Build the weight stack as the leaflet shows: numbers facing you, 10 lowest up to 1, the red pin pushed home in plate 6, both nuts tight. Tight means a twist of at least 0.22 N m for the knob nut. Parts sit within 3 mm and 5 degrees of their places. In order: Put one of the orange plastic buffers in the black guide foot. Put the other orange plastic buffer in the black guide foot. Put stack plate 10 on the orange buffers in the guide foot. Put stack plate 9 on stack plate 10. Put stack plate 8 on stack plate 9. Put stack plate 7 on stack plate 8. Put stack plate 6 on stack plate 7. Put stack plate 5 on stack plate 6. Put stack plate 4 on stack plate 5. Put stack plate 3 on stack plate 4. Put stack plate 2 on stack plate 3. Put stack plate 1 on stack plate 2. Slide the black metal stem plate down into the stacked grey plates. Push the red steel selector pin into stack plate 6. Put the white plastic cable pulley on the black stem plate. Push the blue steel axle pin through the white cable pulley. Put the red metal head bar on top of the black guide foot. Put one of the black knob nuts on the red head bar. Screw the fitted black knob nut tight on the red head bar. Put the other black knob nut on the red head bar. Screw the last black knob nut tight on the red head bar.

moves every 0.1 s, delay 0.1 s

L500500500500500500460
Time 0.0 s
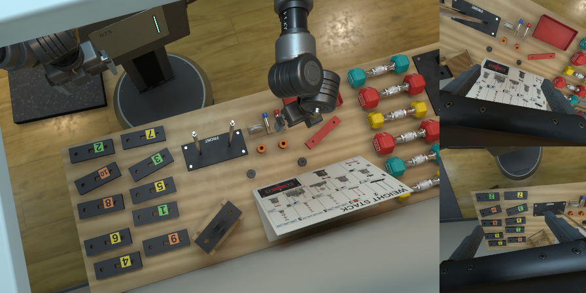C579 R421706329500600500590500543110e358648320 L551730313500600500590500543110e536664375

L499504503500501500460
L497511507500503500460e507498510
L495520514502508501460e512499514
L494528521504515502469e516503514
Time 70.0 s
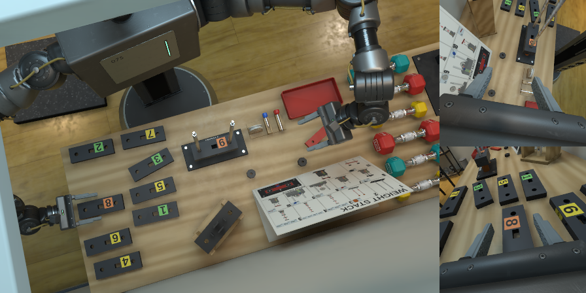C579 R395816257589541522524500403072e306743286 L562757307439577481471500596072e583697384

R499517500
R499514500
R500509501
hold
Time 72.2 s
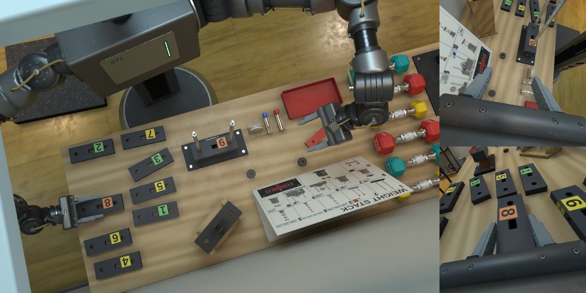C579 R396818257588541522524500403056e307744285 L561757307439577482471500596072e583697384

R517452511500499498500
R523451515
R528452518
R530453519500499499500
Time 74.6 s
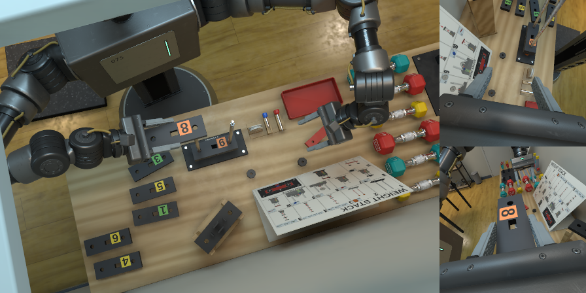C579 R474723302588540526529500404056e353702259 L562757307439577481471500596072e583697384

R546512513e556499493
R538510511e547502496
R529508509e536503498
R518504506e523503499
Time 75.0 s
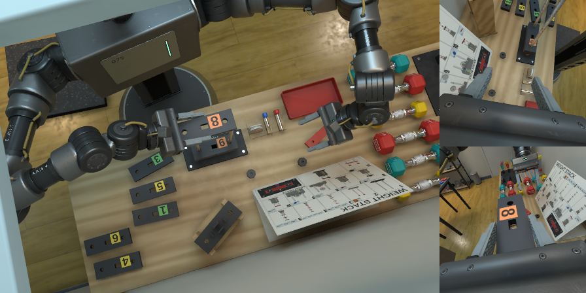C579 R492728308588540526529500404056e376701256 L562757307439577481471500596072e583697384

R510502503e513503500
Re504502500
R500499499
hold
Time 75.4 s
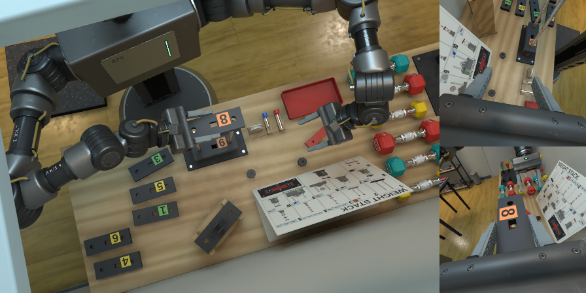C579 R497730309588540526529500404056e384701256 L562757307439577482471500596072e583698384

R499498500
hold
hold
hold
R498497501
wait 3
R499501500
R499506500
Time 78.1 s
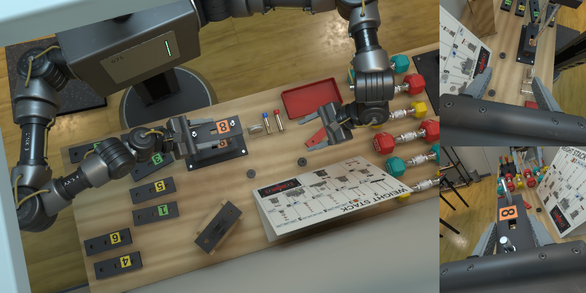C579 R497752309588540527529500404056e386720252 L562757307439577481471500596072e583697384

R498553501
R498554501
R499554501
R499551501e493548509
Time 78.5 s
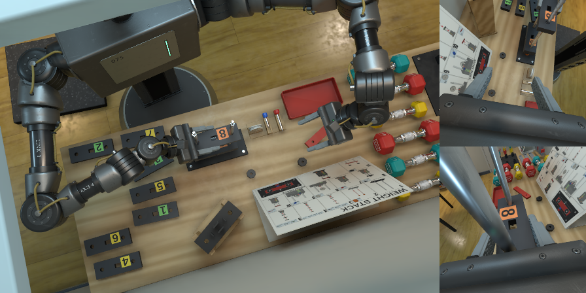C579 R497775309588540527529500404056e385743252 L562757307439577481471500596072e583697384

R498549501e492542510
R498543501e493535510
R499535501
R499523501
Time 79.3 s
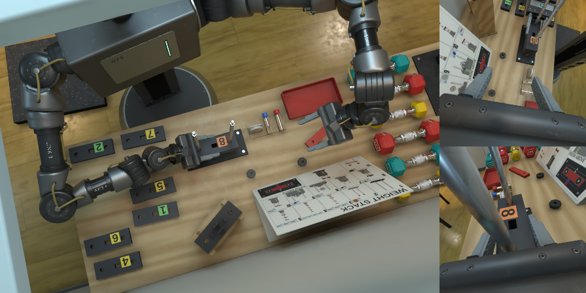C579 R497805309588540527529500404056e381768259 L562757307439577481471500596072e583698384

hold
hold
R499499501500500500516
hold
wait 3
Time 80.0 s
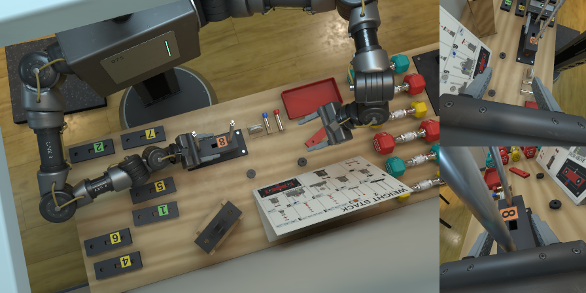C579 R496804309588540527529500404072e381768259 L562757307439577481471500596072e583698384

hold
R497498499 L504500501
R492492498 L510500504
R484481495499500502500 L514504509
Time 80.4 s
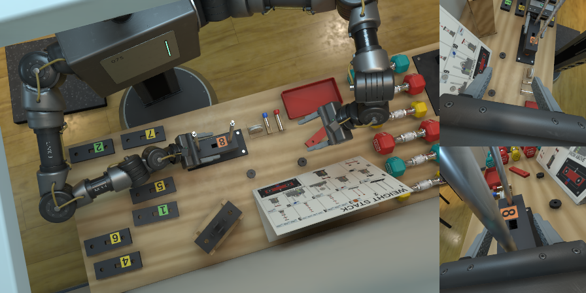C579 R496804309588540527529500404072e381768259 L562757308439577481471500596072e583698384

R474470492498500505500 L513512515
R466461489497500508500 L502522521
R460457488497500510500e477429486 L486532526
R456457486497500512500e473423491 L469536527
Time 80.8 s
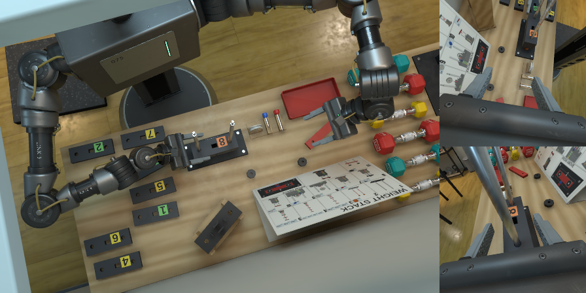C579 R486793306585546526529500404072e374754254 L566762313439577481471500596072e584700388

R451460482496500514500e468421499 L455535525
R447465478495500515500 L445530520
R444470474496499515500 L439525516
R442475472496500515500 L436522514e502513504
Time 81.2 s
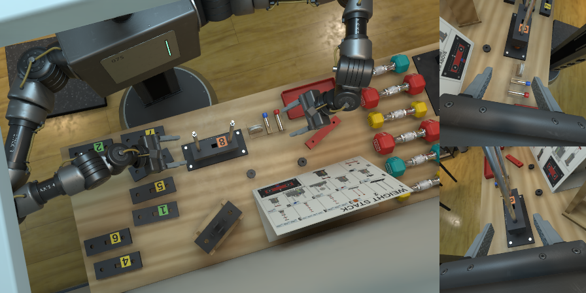C579 R467777299576562522529499404072e360724253 L550776323439577482471500596072e589711400

R441477471496500515500 L435521514500500501500e501508496
R441477471496500515500 L434520513499500504500
R441476471496500515500 L433519513497501509500
R446478473496500513500 L433517510495502516500
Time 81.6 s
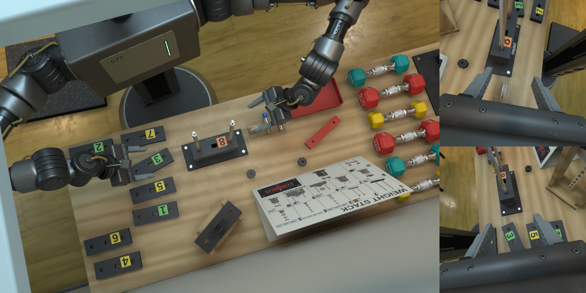C579 R443767287562577518529500404072e339709262 L523785329438576481471500596072e590716399

R452480476497500511500e470486523 L432517506494503523500e502534480
R463485482499500508500e479490518 L432517500494503525500
R475490488499500505500 L432518494494503522500
R487495493 L433519490496502516500
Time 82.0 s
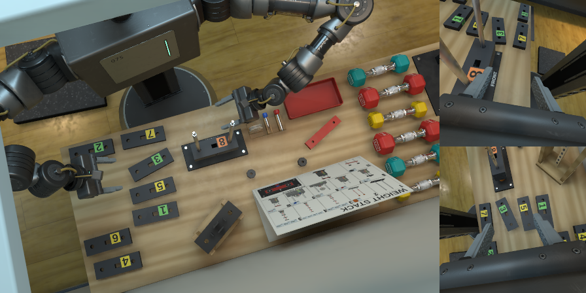C579 R424759278550585514528500404072e326704272 L496792331419555479475500597072e590729391

R495498496 L435521488497501509500
L435523488499500504500e473542438
L434524488e465541436
L435523488e458540440
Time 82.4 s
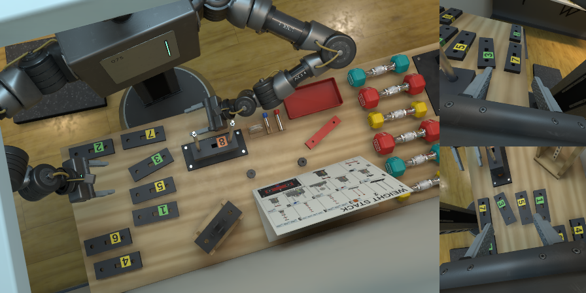C579 R420757276548586514528500404072e324703273 L469801327411541479477500597072e583747367

L435523488e454541447
L438522488e452539455
R500500501 L443522490e451535462
L453517491e458526471
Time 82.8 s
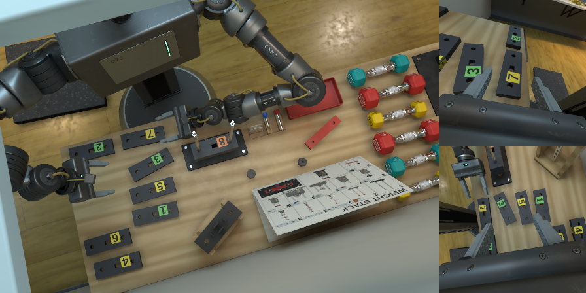C579 R420757276548586514528500404072e324703273 L443810322411541479477499597072e565763345

L467512494e470518482
L481507496e482510490
L492503499e492504496
Le498501499
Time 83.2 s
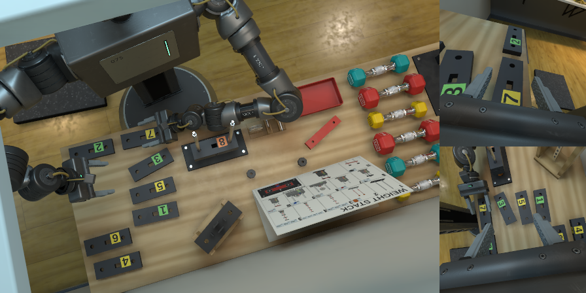C579 R420757276548586514528500404072e324703273 L428815320411541479477499597072e552771337

hold
hold
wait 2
R500500499
hold
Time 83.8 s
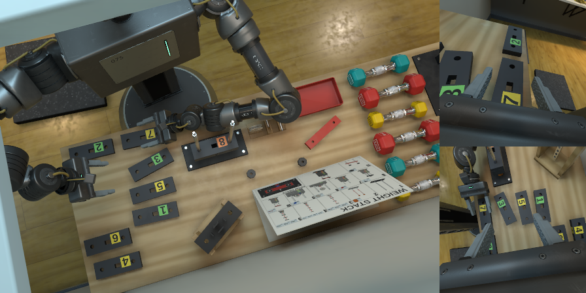C579 R420757276548586514528500404072e324703273 L428815319411541479477500597072e551772337

hold
hold
L500506500
R501500500 L500512500
L500516500
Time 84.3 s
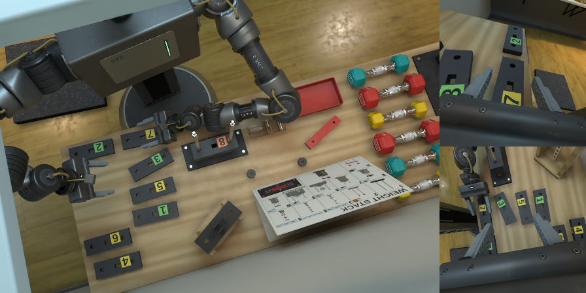C579 R420758276548586514528500404072e324703273 L428817319411541479477500597072e551772337

L500516500
L500513500
L500508500
hold
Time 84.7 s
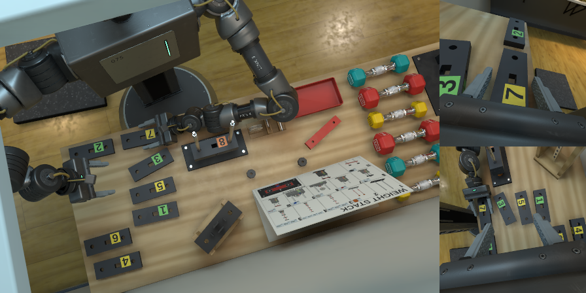C579 R421758276548586514528500404072e324703273 L428823319411541479477500597072e550777339

L500501500
hold
L500500500500499500460
L500500500500499500460
L500500500500500500460
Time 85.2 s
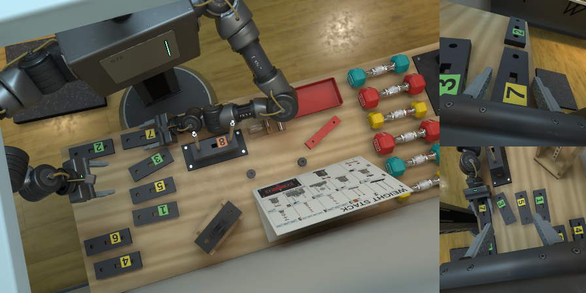C579 R421758275548586514528500404072e324703273 L428823319411541478476500597072e550777340

hold
hold
hold
L500500501500500500460
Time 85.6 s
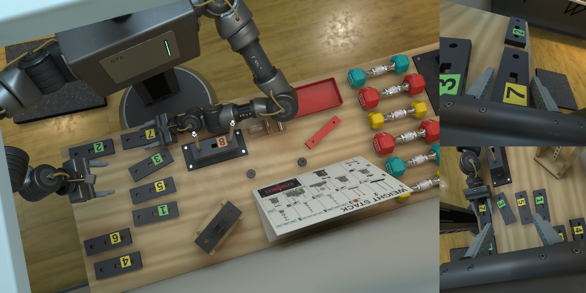C579 R421758275548586514528500404072e324703273 L428823319411541478476500597060e550777340

L501500500499500500490
L501500500499500500490
L500500500500500500490
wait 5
L504496501
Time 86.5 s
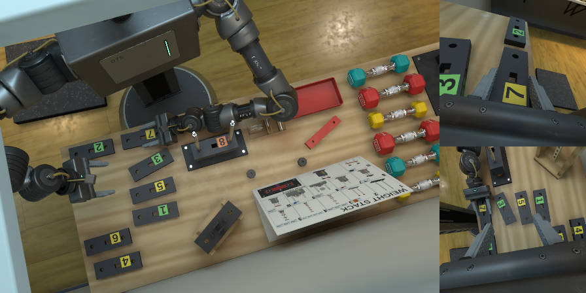C579 R421758276548586514528500404072e324703273 L428823319411541478476500597056e550777340

L508491502
L514482503e515484501
L519473503e520477503
L524463503e525470506
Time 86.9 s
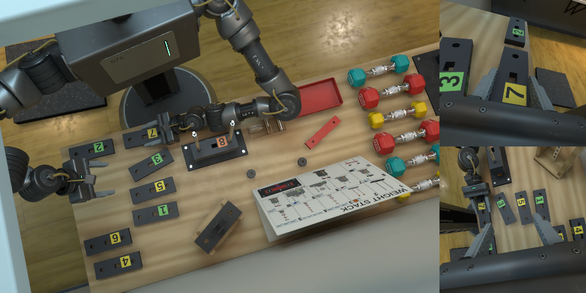C579 R420758275548586514528500404072e324703273 L431821320412542479476500597056e553774340

L526455502e527463507
L525450500e526456505
L524448498e523452505
L522445496e521448506
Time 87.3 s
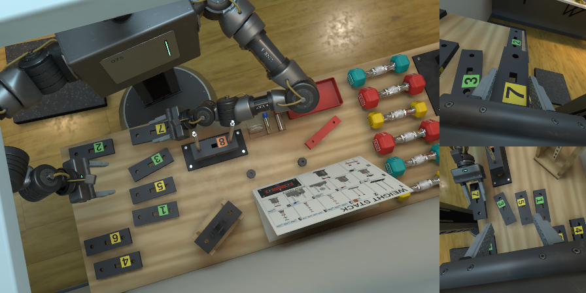C579 R421758275548586514528500404072e324703273 L441805321412542478476500597056e564760342

L520444494499499501500e518445507
L519443493e517446511
L519443493e515449515
L519444494500499502500e514448520
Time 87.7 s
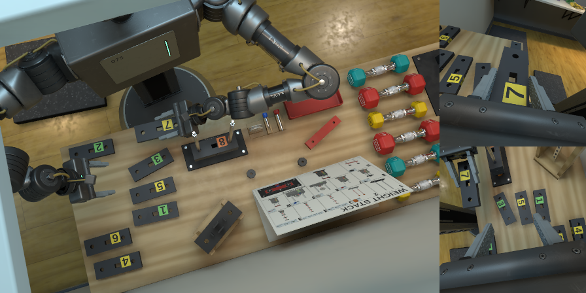C579 R421758275548586514528500404072e324703273 L450783319412542478475500597056e571738345

L518442495
L516442497
L514442498499499501500
L513443499499498501500e506459529
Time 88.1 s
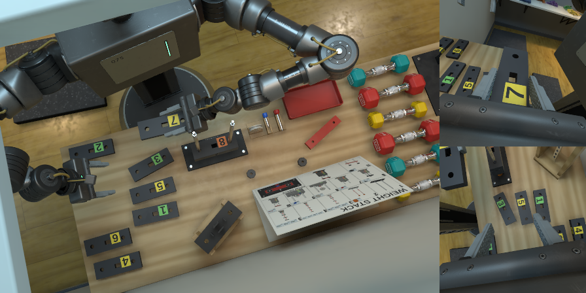C579 R421758275548586514528500404072e324703273 L457761317412541477475499597056e576717354

L515445499e506463532
L520449497e506472534
L527453494499499502500e509482537
L535460491499498502500
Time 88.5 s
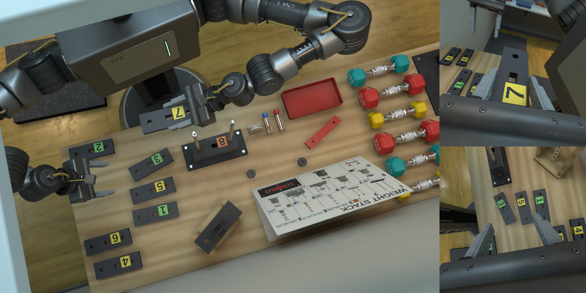C579 R420758275548586514528500404072e324703273 L464740317412542476474500596056e579702366

L541464488
L544472487
L544479486
L539488487499498501500
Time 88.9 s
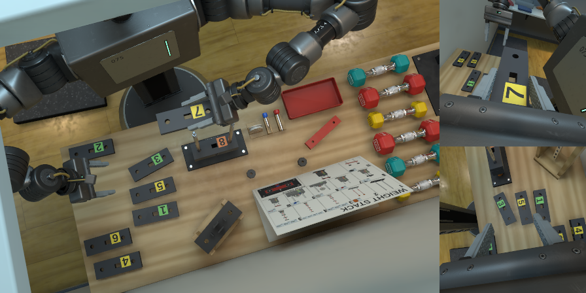C579 R421758276548586514528500404072e324703273 L479727313412541475473500596056e583700380

L532497490
L521505493
L513509495e502506504
L506509498e501504502
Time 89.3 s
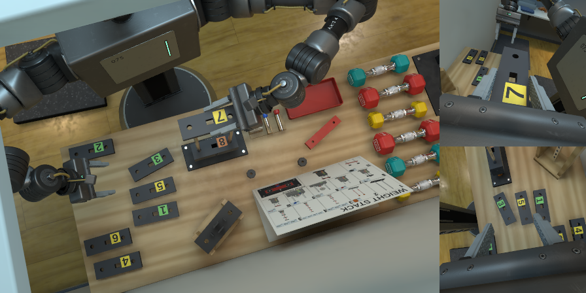C579 R421758275548586514528500404072e324703273 L493726309413541474471500596056e585703387

L502506500e501504501
L500503500e501502500
L500500501500500501500
hold
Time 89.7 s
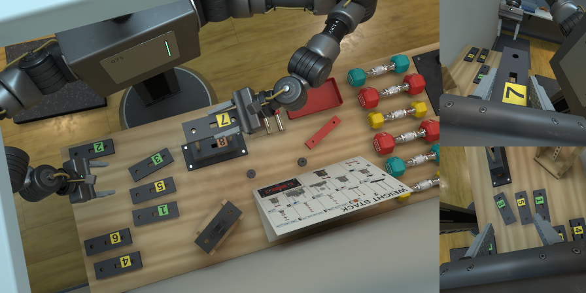C579 R421758275548586514528500404072e324703273 L494730308413541473471500596056e586704387

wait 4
L499496501
hold
hold
hold
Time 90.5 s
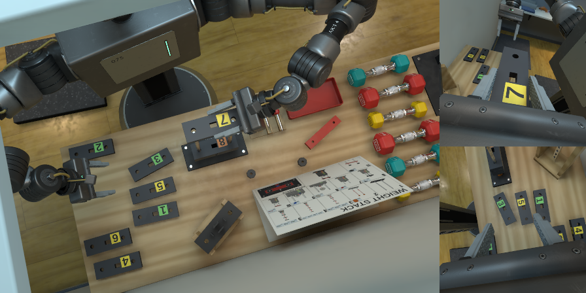C579 R421758275548586514528500404072e324703273 L494730308412540474471500596056e586704387

L500502501
L500507501
L500511501
L500513501
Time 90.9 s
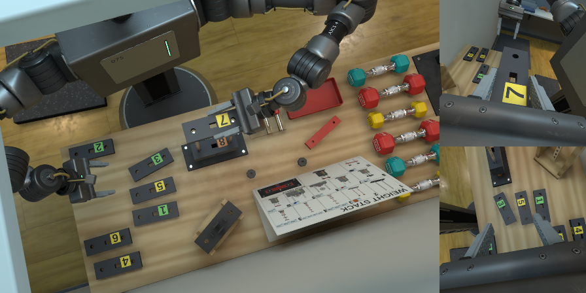C579 R421758275548586514528500404072e324703273 L494732308412540474471500596056e586705387

L500514501
L500514501
L500511501
L500508501
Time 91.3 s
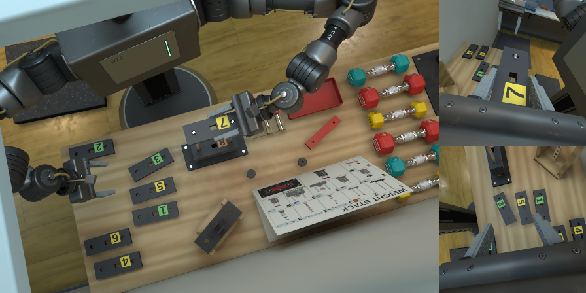C579 R421758275548586514528500404072e324703273 L494738308412540474471500596056e587708386

hold
hold
hold
L500502501
L500508501
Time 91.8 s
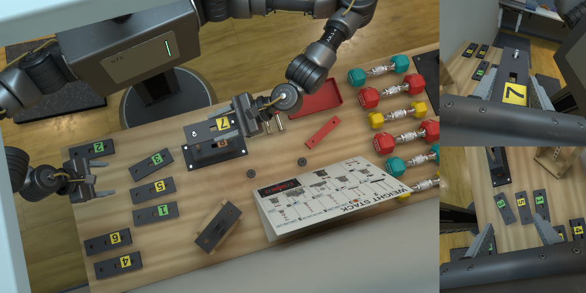C579 R421758275548586514528500404072e324703273 L494740309412540474471500596056e587709386

L500517501
L500525500e501510496
L500536500e501513494
L500544501
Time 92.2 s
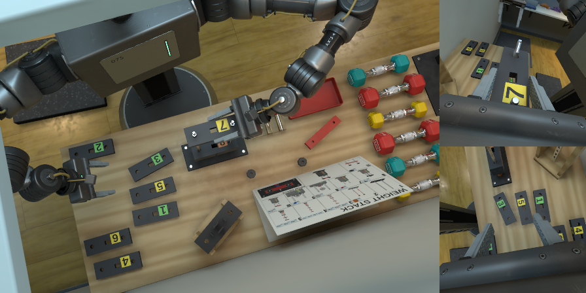C579 R421758275548586514528500404072e324703273 L494748308412540473471500596056e587712384

L500550501
L500550501
L500550502
L500549501e499524490
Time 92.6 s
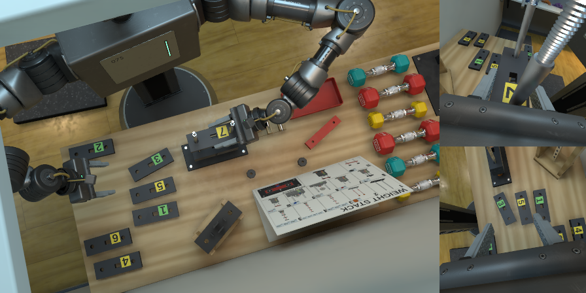C579 R421758275548586514528500404072e324703273 L494768308412540474471500596056e588722381

L500549501e499523489
L500545501e498523488
L500540502
R499500501 L500533502
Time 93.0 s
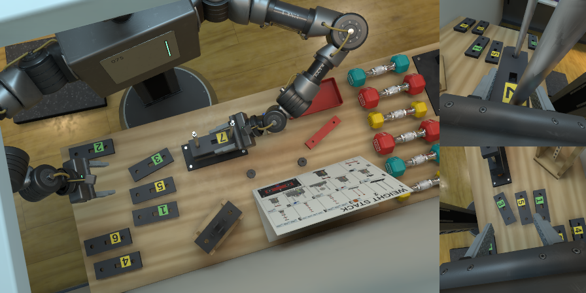C579 R421758275548586514528500404072e324703273 L494789308412540473471500596056e587732376

L500522501
L501513501
L500505501
hold
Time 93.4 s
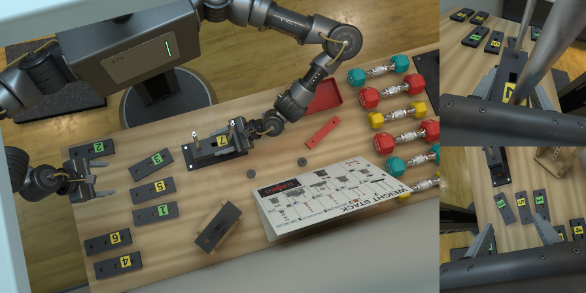C579 R421758275548586514528500404072e324703273 L494800309412540474471500596056e586738374

hold
L500498500
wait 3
L499499501500500500516
hold
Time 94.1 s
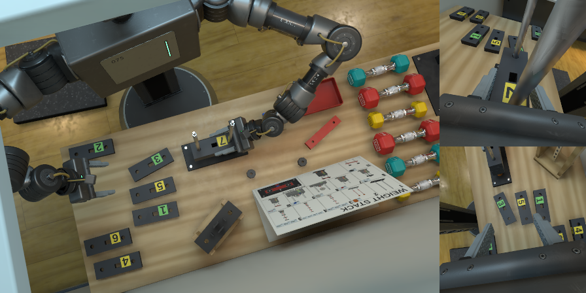C579 R421758275548586514528500404072e324704273 L494801308412540473471500596056e586739373

hold
hold
hold
hold
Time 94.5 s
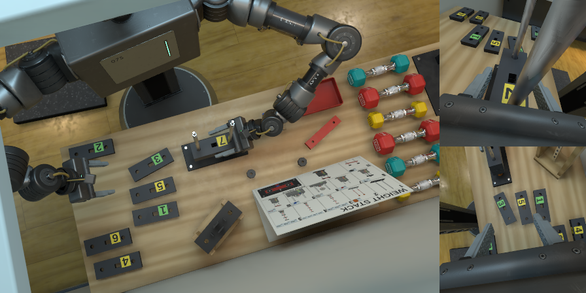C579 R420758276548586514528500404072e324703273 L494800309412540473471500596072e586739373

R499503497 L504497501
R497508493 L510491503
R495517486501500498500 L520481506500500498500
R492527478502500495500 L532470510501500495500
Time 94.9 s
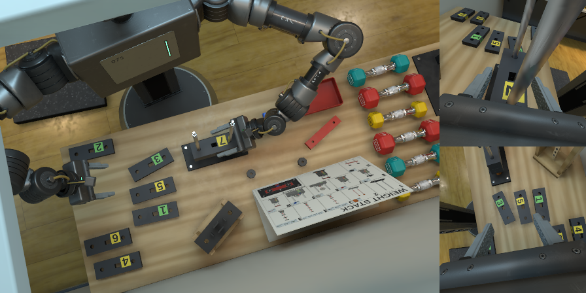C579 R420760274548586514529500404072e324705273 L496798309413541474471500596072e587738375

R489536470503500491500 L543463513503500491500e508461536
R487542464503500488500 L550460515504501488500e505456537
R487544462504500486500 L554459516504501486500
R487545461504500484500 L556460517505500485500
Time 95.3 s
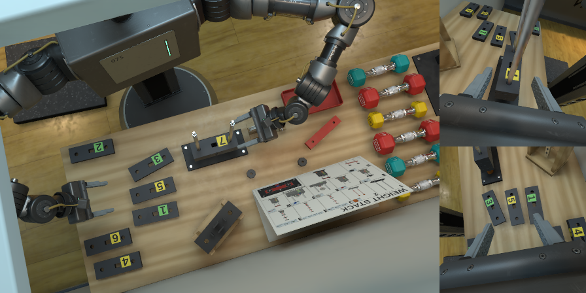C579 R416775261559578518529500404072e318716275 L515783315419553475471500596072e590724389

R488546460504500483500 L559460517505500485500
R487546460504500483500 L559460517505500485500
R487545460505501483500 L555462516505501487500
R487544460505501484500 L548466514504501489500
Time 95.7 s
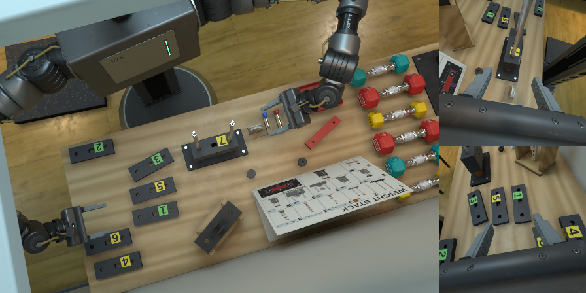C579 R410794245575561523529500404072e315729275 L538767322431569478470501596072e589711402

R487543461504501485500 L538472511503500492500
R489538466503500487500 L525482507502500495500
R491531473502500490500 L515491505
R495521481501500494500
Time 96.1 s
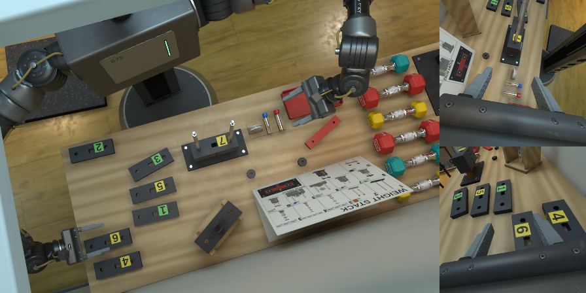C579 R405811230586544526529501404072e323741270 L552757326438576481471500596072e587703405

R498512489
R500505496
hold
hold
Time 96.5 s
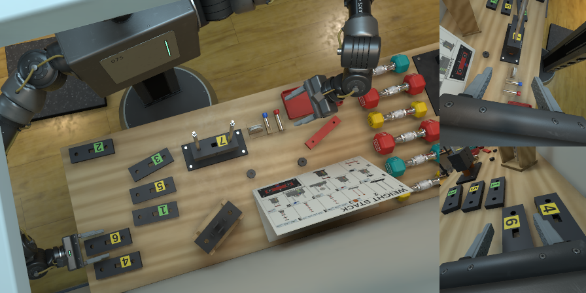C579 R404815226587541527529500404072e328747267 L553757326438576481471500596072e586702405

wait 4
L501500499
hold
hold
hold
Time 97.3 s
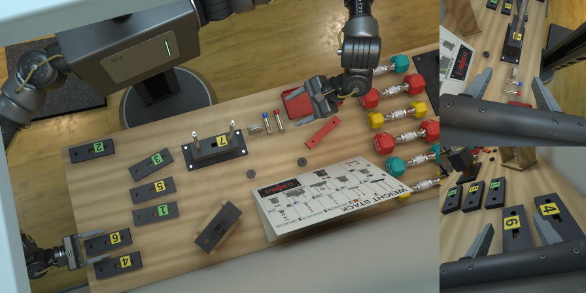C579 R404815226587541526529500404072e328747267 L553757326438576481471500596072e586702405

R500505500
R500511500
R500516500
R500516499 L500500500
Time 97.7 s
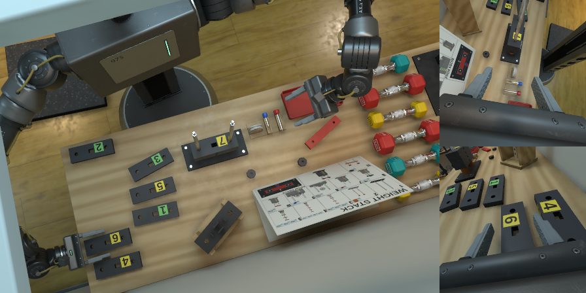C579 R404818226587541527529500404072e329749267 L553757326438576481471500596072e586702405

R499514500
R500509500
hold
hold
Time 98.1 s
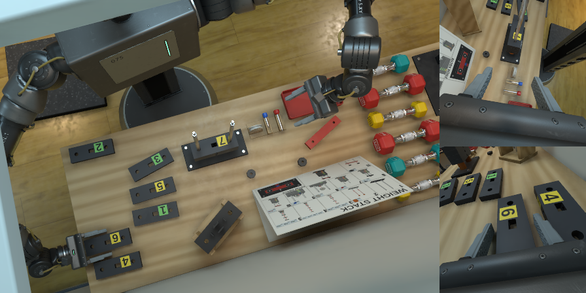C579 R404823226587541527529500404072e331752267 L553757326438576481471500596072e586702405

hold
R500500500500500500460
R500500500500500500460
R500500500500500500460
R500499500500500500460
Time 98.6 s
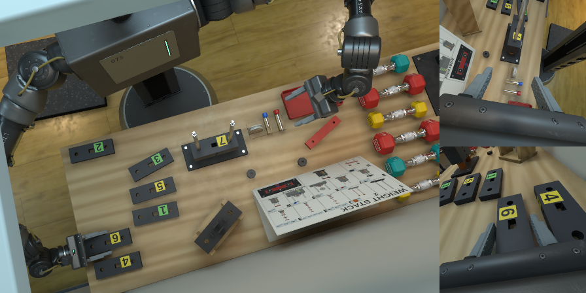C579 R404823226587541527529500404056e332753267 L553757326438576481471500596072e586702405

R500499500500500500490
R500499500500500500490
R500499500500500500490
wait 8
R500493500
R500487501
R502477503
